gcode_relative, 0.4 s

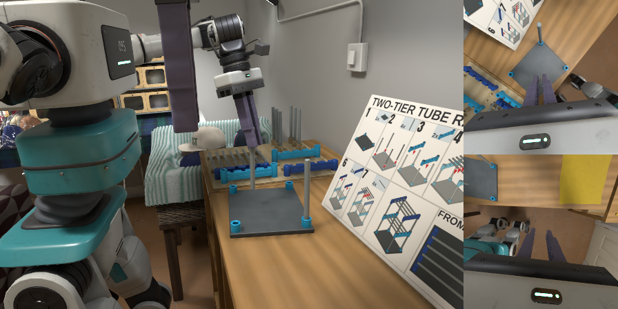R 300 -365 338, 0 0 -100, 0 -100 0, 30. L 417 21 190, 18 -15 -97, -63 -78 0, 11. Base. Camera 333 -706 406, 4 95 -32, 100 -6 -6

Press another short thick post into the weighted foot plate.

T2 G91 G1 X-45.3 Y-79.4 Z-10.7 A-0.8 B-1.5 C-11.3 S0.0
